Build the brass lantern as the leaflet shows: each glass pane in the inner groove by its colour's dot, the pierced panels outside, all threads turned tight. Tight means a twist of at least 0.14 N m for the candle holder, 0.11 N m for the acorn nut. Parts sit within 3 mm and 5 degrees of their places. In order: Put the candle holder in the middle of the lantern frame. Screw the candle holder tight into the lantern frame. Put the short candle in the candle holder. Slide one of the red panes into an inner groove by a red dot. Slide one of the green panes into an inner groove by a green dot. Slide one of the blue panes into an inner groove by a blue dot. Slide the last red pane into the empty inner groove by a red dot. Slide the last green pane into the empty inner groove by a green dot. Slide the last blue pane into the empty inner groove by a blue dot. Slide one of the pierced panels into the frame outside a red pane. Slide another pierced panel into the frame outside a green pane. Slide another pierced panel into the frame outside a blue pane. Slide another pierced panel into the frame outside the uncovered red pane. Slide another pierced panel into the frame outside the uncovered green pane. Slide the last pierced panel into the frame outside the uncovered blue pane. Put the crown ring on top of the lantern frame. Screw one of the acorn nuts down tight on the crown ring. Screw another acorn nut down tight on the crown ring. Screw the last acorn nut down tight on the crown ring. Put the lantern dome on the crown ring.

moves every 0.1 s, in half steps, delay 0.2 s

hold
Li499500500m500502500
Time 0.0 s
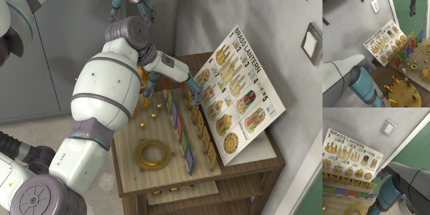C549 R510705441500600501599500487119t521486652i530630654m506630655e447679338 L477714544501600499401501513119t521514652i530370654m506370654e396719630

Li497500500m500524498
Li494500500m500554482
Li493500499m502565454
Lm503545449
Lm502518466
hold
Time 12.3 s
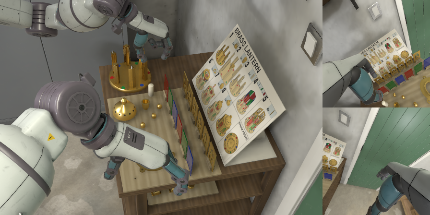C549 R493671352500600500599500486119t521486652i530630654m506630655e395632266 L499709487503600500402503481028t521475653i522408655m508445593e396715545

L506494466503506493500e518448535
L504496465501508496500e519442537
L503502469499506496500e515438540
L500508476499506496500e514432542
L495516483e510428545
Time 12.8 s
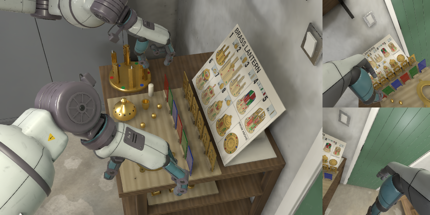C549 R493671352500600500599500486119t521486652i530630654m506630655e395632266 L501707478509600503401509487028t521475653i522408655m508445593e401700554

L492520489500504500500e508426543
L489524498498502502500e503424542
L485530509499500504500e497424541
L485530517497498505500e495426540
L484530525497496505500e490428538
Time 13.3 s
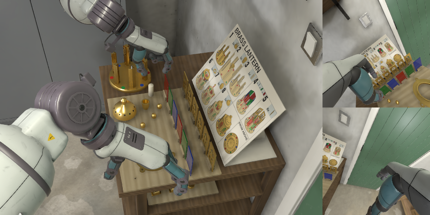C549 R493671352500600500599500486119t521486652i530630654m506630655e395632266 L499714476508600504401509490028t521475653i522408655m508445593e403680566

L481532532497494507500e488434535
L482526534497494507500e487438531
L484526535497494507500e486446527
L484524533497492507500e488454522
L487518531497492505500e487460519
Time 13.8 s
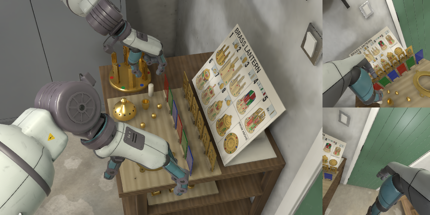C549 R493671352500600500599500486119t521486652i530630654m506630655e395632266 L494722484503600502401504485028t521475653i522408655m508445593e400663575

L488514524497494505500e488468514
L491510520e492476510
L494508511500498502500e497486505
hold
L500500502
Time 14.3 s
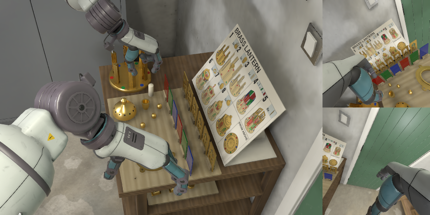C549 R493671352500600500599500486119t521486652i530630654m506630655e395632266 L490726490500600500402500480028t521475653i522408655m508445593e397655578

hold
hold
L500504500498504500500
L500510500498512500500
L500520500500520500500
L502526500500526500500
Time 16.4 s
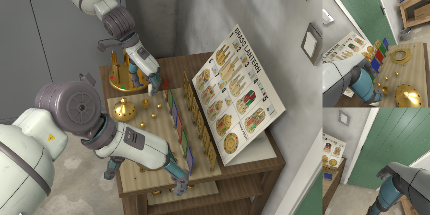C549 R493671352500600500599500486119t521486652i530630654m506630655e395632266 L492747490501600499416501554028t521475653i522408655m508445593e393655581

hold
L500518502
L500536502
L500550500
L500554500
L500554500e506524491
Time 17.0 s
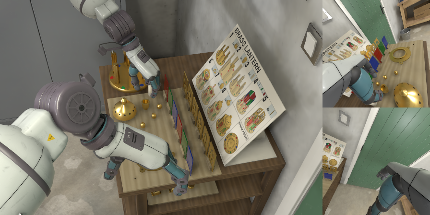C549 R493671352500600500599500486119t521486652i530630654m506630655e395632266 L492755490500600499415501553028t521475653i522408655m508445593e394659580

L498548500
L500536500
L500528500
L500514500
hold
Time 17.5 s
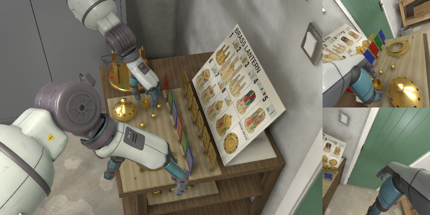C549 R493671352500600500599500486119t521486652i530630654m506630655e395632266 L492766490501600499415501553028t521475653i522408655m508445593e395665578

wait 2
L500502500t500499500i500501500
Lt500495500i500505500
hold
Lt500496500i500505500
Lt500497500i500505500
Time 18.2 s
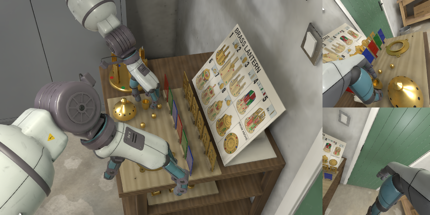C549 R493671352500600500599500486119t521486652i530630654m506630655e395632266 L492766490501600499415501553023t522472653i522412655m508445593e395665578

Lt500497500
Lt500497500i501505500
Lt500497500i501505500
Lt500497500i501505500
Lt499496500i499499500
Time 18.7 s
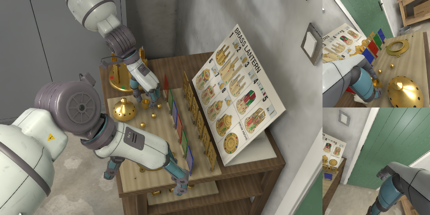C549 R493671352500600500599500486119t521486652i530630654m506630655e395632266 L492766490501600499415501553016t522468653i523417655m508445593e395665578

Lt500496499i500505499m500500499
Lt501486497i502515496m500500496
Lt502478493i504525492
Lt502475492i504526491m500500496
Lt503474492i505526491m500500496
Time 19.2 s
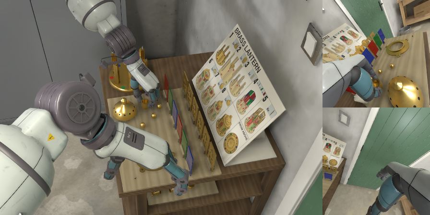C549 R493671352500600500599500486119t521486652i530630654m506630655e395632266 L492766490501600499415501553011t521465653i523421655m508445589e395665578

Lm500500496
Lm500500496
Lm500500496
hold
L500496500m500500496
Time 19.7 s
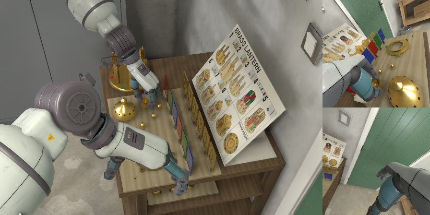C549 R493671352500600500599500486119t521486652i530630654m506630655e395632266 L492766490501600499415501553011t521465653i526421655m508445583e395665578

L500482500
L498464502500502500500
L496440511t504474492m500499498
L492424524498504500500e482444523
L485416541498508500500
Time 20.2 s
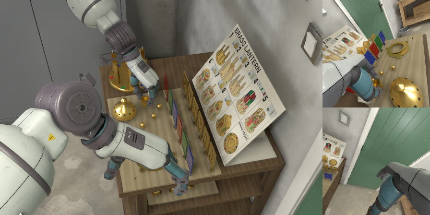C549 R494671352500600500599500486119t521486652i530630654m506630655e395632266 L491758491501600499416501554011t521465653i526421655m508445579e393661580

L479416556500510502500
L475420563500512502500
L475428565500512502500
L473446566498512502500t505474492
L474466570498512502500e444480526
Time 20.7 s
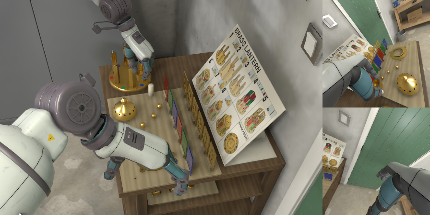C549 R493671352500600500599500486119t521486652i530630654m506630655e395632266 L486737506502600499421502562012t521465653i526421655m508444578e380646589

L471486578500514502500e443492524
L470496584500514502500e441504523
L471502578500514502500e446510518
L477500565500512500500e458506514
L482502546500508500500
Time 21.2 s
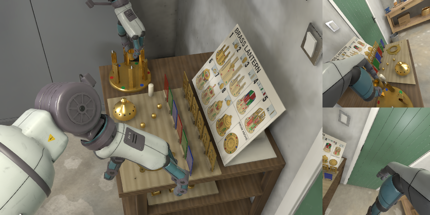C549 R493671352500600500599500486119t521486652i530630654m506630655e395632266 L477732528502600499431502572012t522465653i526421655m508444578e364645596

L487502529500504502500
L498496513500502502500t505474492
L501498504
L500502500
hold
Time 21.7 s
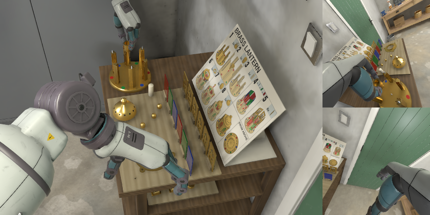C549 R493671352500600500599500486119t521486652i530630654m506630655e395632266 L475732533501600499433501574012t523465653i526421655m508444578e360645597

L500502500
L500514502
L500528502
L502550502502500498500
L504566499e513522494
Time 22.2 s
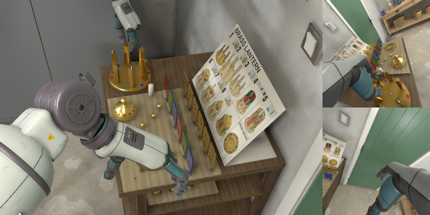C549 R493671352500600500599500486119t521486652i530630654m506630655e395632266 L475735534501600499433501574012t523465653i526421655m508444578e360647597

L500576500e517526491
L502574502e517530491
L498568500e515530493
L498556498e511524494
L500534500
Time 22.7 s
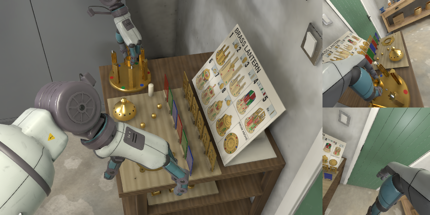C549 R493671352500600500599500486119t521486652i530630654m506630655e395632266 L475755534501600500433501574012t524465653i526421655m508444578e365654595

L500520500
L498512500
hold
hold
Lt505474492i502526491
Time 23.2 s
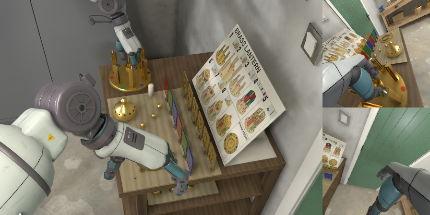C549 R493671352500600500599500486119t521486652i530630654m506630655e395632266 L476760534502600500433501574012t524465653i526421655m508444578e366657594

L500500498
L500506498
L500510498
L500512498
L500510500
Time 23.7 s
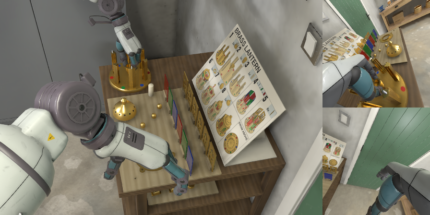C549 R493671352500600500599500486119t521486652i530630654m506630655e395632266 L475762534502600500433501574012t526465653i524421655m508444578e366658594

L500506500t501474492i504525491
hold
hold
hold
L502504502
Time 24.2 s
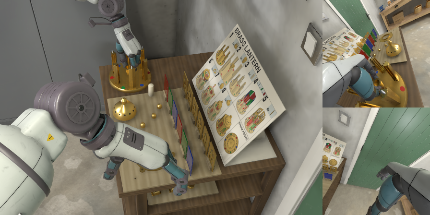C549 R493671352500600500599500486119t521486652i530630654m506630655e395632266 L475762534502600500433501574012t526465653i525421655m508444578e366658593

hold
Lt500474491
L500504502
hold
L498504502
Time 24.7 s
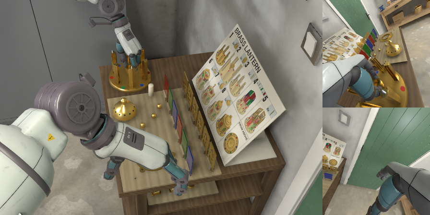C549 R493671352500600500599500486119t521486652i530630654m506630655e395632266 L476762534502600500433501574012t525465653i525421655m508444578e366658593

hold
L498504500
L498504498
hold
hold
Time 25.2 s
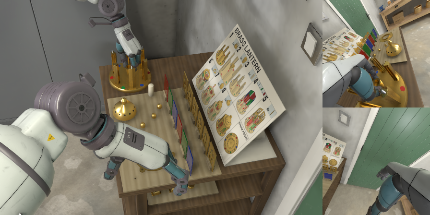C549 R493671352500600500599500486119t521486652i530630654m506630655e395632266 L475762534502600500433501574012t525465653i525421655m508444578e366658594

L500504500
Lt500475492i503526490
L502504500
hold
hold
L502498502
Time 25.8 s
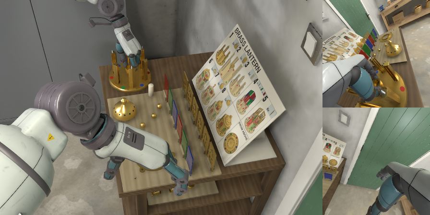C549 R493671352500600500599500486119t521486652i530630654m506630655e395632266 L476763534502600500433501574012t524465653i524421655m508444578e366659593

hold
hold
L498500500
hold
hold
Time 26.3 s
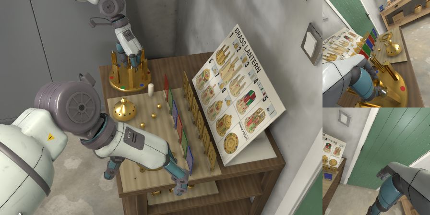C549 R493671352500600500599500486119t521486652i530630654m506630655e395632266 L476763534502600500433501574012t523465653i524421655m508444578e366659593

hold
L500506500
L500510500
L500508498
hold
hold
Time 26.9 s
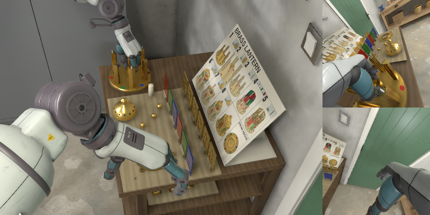C549 R493671352500600500599500486119t521486652i530630654m506630655e395632266 L476764534502600500433501574012t523465653i524421655m508444578e366659593

L500502500t501480495i503520494
Lt500493498i501507498
Lt500501500i500499500
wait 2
Lt500501500i500499500
Lt500502500i500497500
Lt499505500i499494500m500501504
Lm500502508
Lt499502500m500502509
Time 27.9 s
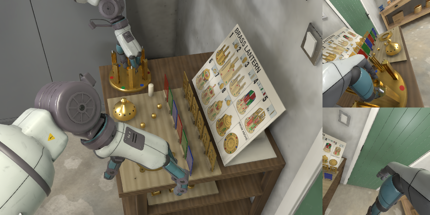C549 R493671352500600500599500486119t521486652i530630654m506630655e395632266 L476765534502600500433501574017t523469653i524417655m508444578e367660593

Lt499500500m500500508
Lt499499500m500499506
L500496500m500500503
L500482500m500500503
L500470500e497480505
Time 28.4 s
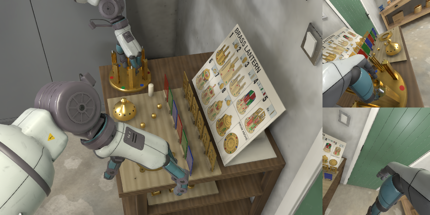C549 R493671352500600500599500486119t521486652i530630654m506630655e395632266 L476764534502600500433501574021t522471653i523413655m509446591e366659593

L498468500498500502500
L496472501
L498484500
hold
hold
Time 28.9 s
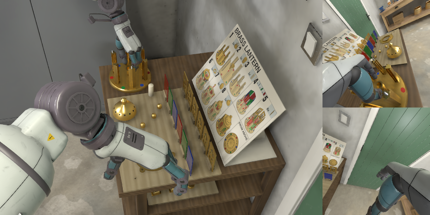C549 R493671352500600500599500486119t521486652i530630654m506630655e395632266 L475757534501600499433501574021t522471653i523413655m509446593e365656594

Lt500499500i500503500
Lt499495500i500506500
Lt500492500i501509500
Lt500490500i501510500
Lt500489500i501506500
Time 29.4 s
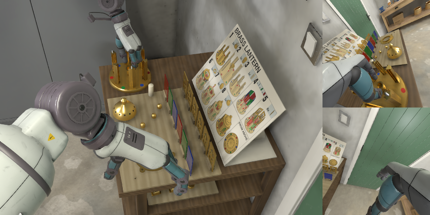C549 R493671352500600500599500486119t521486652i530630654m506630655e395632266 L475757534501600499433501574014t521466653i523419655m509446593e365656594

Lt500497500i501506500
Lt500497500i500504500
Lt500498499i500504499
Lt501490498i502509497m500500497
Lt500498500i500501500m500499500
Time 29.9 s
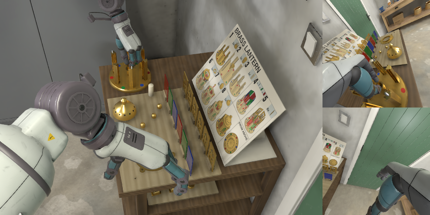C549 R493671352500600500599500486119t521486652i530630654m506630655e395632266 L475757534501600499433501574000t522457653i524428655m509446593e365656594

Lt500499500i500502500m500499500
Lt500494498i501507498m500500497
Lt499502501i499497501m500500501
hold
Li499495501
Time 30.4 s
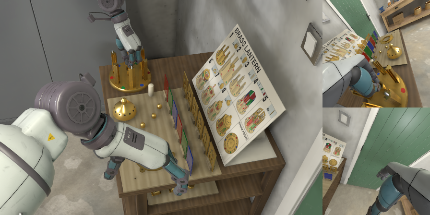C549 R493671352500600500599500486119t521486652i530630654m506630655e395632266 L475757534501600499433501574000t522452652i525434654m509445591e365656594

Lt500501500
hold
Lm499504496
Lm499501493
Lm499501493
Lm500501493
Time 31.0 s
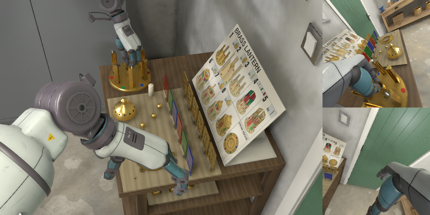C549 R493671352500600500599500486119t521486652i530630654m506630655e395632266 L475757534501600499433501574000t521455653i524429655m508447589e365656594

Lm500503495
Lm500503495
hold
hold
hold
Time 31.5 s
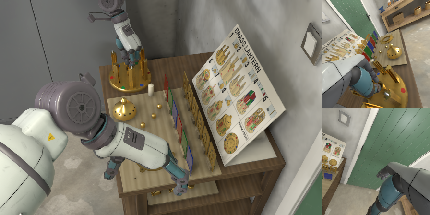C549 R493671352500600500599500486119t521486652i530630654m506630655e395632266 L475757534501600499433501574000t521455653i524429655m508450580e365656594

hold
L500504500500498500500
L500506500500494500500
L500504500500486500500
L500500500500478500500
L498500500502470500500
L498502498502462500500
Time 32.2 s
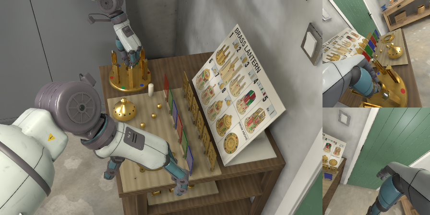C549 R493671352500600500599500486119t521486652i530630654m506630655e395632266 L475758534501600499427501568000t521455653i524429655m508450580e365655595

L500500498500456500500e476516504
L500500498500454500500e462548505
L498500500500452498500e462558503
L498500502500448498500
L500500502502442500500
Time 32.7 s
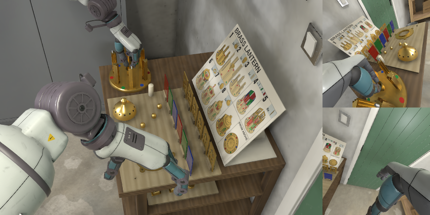C549 R493671352500600500599500486119t521486652i530630654m506630655e395632266 L475758533500600499407500536000t521455653i524429655m508450580e358661595

L500500500502434500500
L500500498502424500500
L500500500502414500500e531546478
L500502500502404500500
L500502500504398501500e568554460
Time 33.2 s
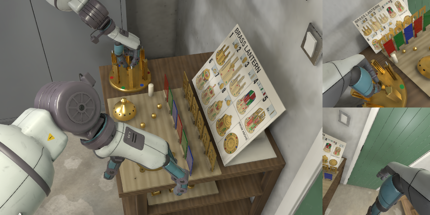C549 R493671352500600500599500486119t521486652i530630654m506630655e395632266 L474758533500600498403499475000t521455653i524429655m508450580e359672593

L500502498505396503500
L499500496505396503500e585554442
L497502496505420503500
L500500498505452503500
L496502499503466504500
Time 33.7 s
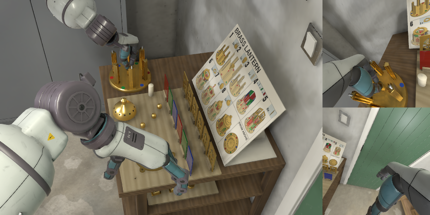C549 R493671352500600500599500486119t521486652i530630654m506630655e395632266 L474759533502600497463498407000t521455653i524429655m508450580e376686581

L496502499503472504500
L498508498501482504500
L502512498500494502500
L502514500502502502500
L500512502500506502500
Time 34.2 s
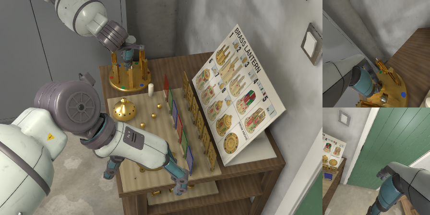C549 R493671352500600500599500486119t521486652i530630654m506630655e395632266 L474760533501600499489499401000t521455653i524429655m508450580e381690576

L498514500500510500500e497494507
L498514500500514500500
L498512500498524502500
L500512498498538502500
L500512498498554502500
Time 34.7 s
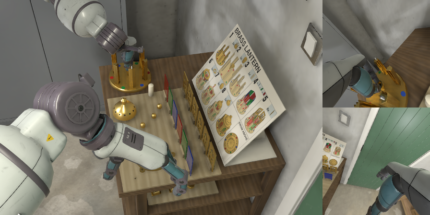C549 R493671352500600500599500486119t521486652i530630654m506630655e395632266 L474760534501600500480501402000t521455653i524430654m508450580e379688579

L498512500496568503500
L498512500496586503500
L498512500498600500500
L496512501496604501500
L496512501496604501500e439446537
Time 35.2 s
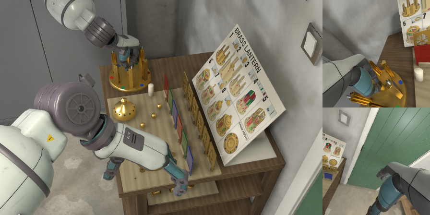C549 R493671352500600500599500486119t521486652i530630654m506630655e395632266 L475760534501600501420501440000t521455653i525431654m508450580e365679588

L496512501496592501500e462446527
L496514501496580501500e483454517
L498512500498570502500e498458511
L498512502498560502500e509460506
L498512502498554502500
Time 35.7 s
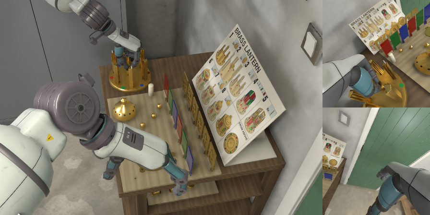C549 R493671352500600500599500486119t521486652i530630654m506630655e395632266 L475760533501600500402501518000t521455653i525431654m508450580e357666595

L498512502498550502500
L498512502498546502500
L498512502500546502500
L498512502500548502500e523502492
L498512502500550502500e527510489
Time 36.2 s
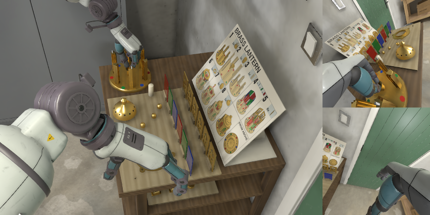C549 R493671352500600500599500486119t521486652i530630654m506630655e395632266 L475760533502600500420502560000t521455653i525431654m508450580e362659595

L500512502500554502500e528520487
L498512500500564502500e535530482
L498512500502574502500e548530475
L498512500502584502500e565526468
L500512500502592502500e580522460
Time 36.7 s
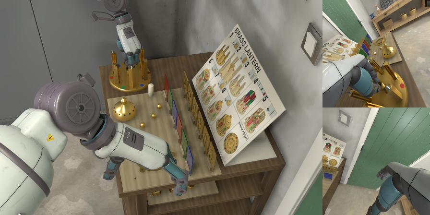C549 R493671352500600500599500486119t521486652i530630654m506630655e395632266 L475760533502600500465501594000t521455653i524430654m508450580e370664591

L500512498502600502500e591518450
L500512498502604502500e597510442
L498512500503606504500e597502440
L498512500505608503500e591496439
L498512500504610501500e579492443
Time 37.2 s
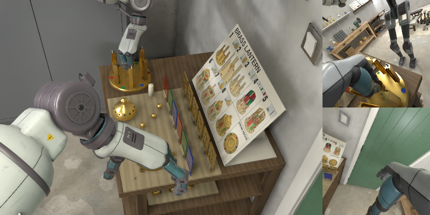C549 R493671352500600500599500486119t521486652i530630654m506630655e395632266 L475760533503600498545501589000t521455653i525431654m508450580e393667579

L498512500504606501500e564488450
L498512502504588501500e546488463
L500512502502568502500e532490474
L500512502502552500500e522492484
L500512502502538500500
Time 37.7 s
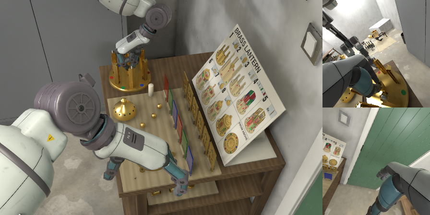C549 R493671352500600500599500486119t521486652i530630654m506630655e395632266 L474760532501600498599499513000t521455653i525431654m508450580e407664568

L500512500502522500500
L500512500
hold
hold
L500500502498498500500
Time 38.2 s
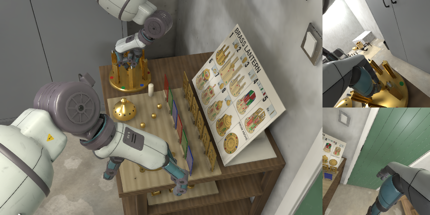C549 R493671352500600500599500486119t521486652i530630654m506630655e395632266 L474760532501600500600499495000t521455653i525431654m508450580e409662567

L502492502498496500500
L502490502500488498500
L502494500500478498500
L498502500498462500500
L500504500498444500500e482510513
